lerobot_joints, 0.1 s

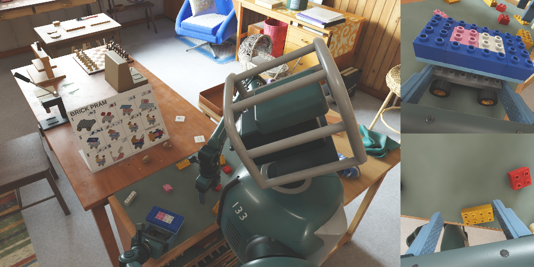R joints 52 91 -102 137 -130 58 -95, 204 -338 95, 0 1 -100, -45 -89 -1, 75. L joints 43 -3 -81 46 122 -50 80, 369 -193 39, -31 -85 -44, -94 34 1, 95. Torso joints 460. Base. Camera 169 450 1055, 6 -77 -64, -100 -7 -1
{"right_j1.pos": 52.4, "right_j2.pos": 91.1, "right_j3.pos": -102.1, "right_j4.pos": 136.7, "right_j5.pos": -130.2, "right_j6.pos": 57.5, "right_j7.pos": -95.5, "right_grip.pos": 68, "left_j1.pos": 43.2, "left_j2.pos": -3.0, "left_j3.pos": -80.8, "left_j4.pos": 45.7, "left_j5.pos": 122.4, "left_j6.pos": -50.4, "left_j7.pos": 80.2, "left_grip.pos": 86, "t1.pos": 460.2, "forward.pos": 0.0, "left.pos": 0.0, "turn_left.pos": 0.0}

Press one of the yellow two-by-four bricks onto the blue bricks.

{"right_j1.pos": 46.7, "right_j2.pos": 90.6, "right_j3.pos": -106.9, "right_j4.pos": 136.8, "right_j5.pos": -141.8, "right_j6.pos": 52.8, "right_j7.pos": -87.5, "right_grip.pos": 68, "left_j1.pos": 43.2, "left_j2.pos": -3.3, "left_j3.pos": -81.0, "left_j4.pos": 45.1, "left_j5.pos": 122.1, "left_j6.pos": -50.3, "left_j7.pos": 80.1, "left_grip.pos": 75, "t1.pos": 459.9, "forward.pos": 0.0, "left.pos": 0.0, "turn_left.pos": 0.0}
